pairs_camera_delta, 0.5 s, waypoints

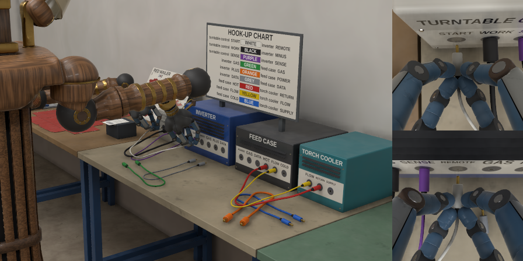R -25 54 2632, 42 74 53, -6 60 -79, 9, tips 0 -19 178, 20 1 180, 4 9 173, -11 -4 173. L -208 -13 2873, 42 74 52, 90 -29 -32, 8, tips 0 19 180, 17 0 180, 4 -8 173, -8 5 173. Base. Camera 821, 1 -96 -26

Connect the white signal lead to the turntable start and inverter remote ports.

R: position x=+10 y=+4 z=+9 grip=-8 thumb thumb_x=+0 thumb_y=+4 thumb_z=-1 index index_x=-3 index_y=-1 index_z=-1 middle middle_x=-7 middle_y=-9 middle_z=-6 ring ring_x=+8 ring_y=+6 ring_z=-5 | L: position x=+8 y=-1 z=+8 rotation rx=-0.4 ry=-0.1 rz=+0.3 grip=-8 thumb thumb_x=+0 thumb_y=-3 thumb_z=-2 index index_x=-5 index_y=+0 index_z=-2 middle middle_x=-5 middle_y=+9 middle_z=-6 ring ring_x=+11 ring_y=-4 ring_z=-7 | base forward=+0 left=+0 turn_left=+0.0
